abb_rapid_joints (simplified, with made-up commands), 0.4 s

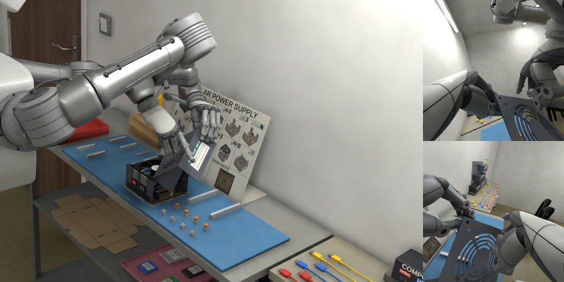R joints 111 32 -112 97 -86 93 5, 562 -113 200, 32 -6 -94, -15 -99 1, 35, tips 22 48 87, 17 151 109, 6 47 81, -11 43 72. L joints 71 18 -46 55 137 -72 -58, 641 -140 235, -44 -56 -70, 3 77 -64, 0, tips 18 -44 134, 24 -57 135, 7 -58 135, -11 -57 132. Torso joints 781. Base. Camera -435 -1270 922, 64 65 -41, 74 -67 9
T_ROB_R: MoveAbsJ [110.7,31.5,-111.6,97.3,-86.3,92.6,5.1], v10, fine, tool0;
T_ROB_R: g_MoveTo 35.0;
T_ROB_R: Set_thumb [22.5,47.8,87.0];
T_ROB_R: Set_index [17.3,150.6,109.2];
T_ROB_R: Set_middle [6.2,47.3,80.6];
T_ROB_R: Set_ring [-10.6,43.2,71.7];
T_ROB_L: MoveAbsJ [71.4,18.1,-46.3,55.2,136.8,-72.0,-57.8], v10, fine, tool0;
T_ROB_L: g_MoveTo 0.0;
T_ROB_L: Set_thumb [17.5,-44.4,134.3];
T_ROB_L: Set_index [24.3,-57.4,135.1];
T_ROB_L: Set_middle [6.7,-57.7,134.7];
T_ROB_L: Set_ring [-11.1,-57.2,131.5];
Set_torso [781.2];
Set_base [0.0,0.0,0.0];

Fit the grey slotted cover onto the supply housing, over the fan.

T_ROB_R: MoveAbsJ [112.2,36.2,-112.0,105.5,-86.3,92.9,8.2], v150, fine, tool0;
T_ROB_R: g_MoveTo 35.5;
T_ROB_R: Set_thumb [22.1,47.0,86.6];
T_ROB_R: Set_index [17.6,153.4,105.1];
T_ROB_R: Set_middle [6.2,47.3,80.7];
T_ROB_R: Set_ring [-10.6,43.2,71.6];
T_ROB_L: MoveAbsJ [71.4,18.2,-46.4,55.2,136.8,-71.9,-57.7], v10, fine, tool0;
T_ROB_L: g_MoveTo 0.3;
T_ROB_L: Set_thumb [19.5,-74.4,119.3];
T_ROB_L: Set_index [21.7,-42.2,128.1];
T_ROB_L: Set_middle [5.7,-48.7,129.7];
T_ROB_L: Set_ring [-11.6,-51.2,128.9];
Set_base [0.1,0.0,0.0];
